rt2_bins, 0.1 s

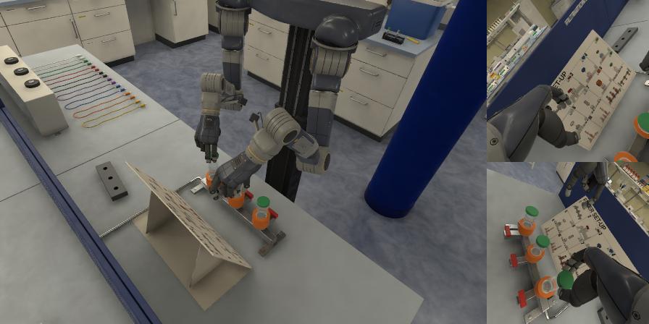R 391 30 212, 0 0 -100, 76 65 0, 34, tips 15 21 124, 23 70 125, 6 71 125, -10 43 56, -22 42 51. L 501 240 282, 0 0 -100, -90 44 0, 56, tips 15 -11 124, 24 -82 126, 6 -82 125, -10 -40 66, -22 -39 59. Base. Camera 874 627 895, -53 -50 -68, -71 70 4

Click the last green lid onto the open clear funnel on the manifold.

0 128 128 121 128 128 128 204 128 128 128 128 128 128 128 128 128 128 128 128 128 128 128 128 128 128 128 128 128 106 128 128 128 128 128 128 128 128 128 128 128 128 128 128 128 128 128 128
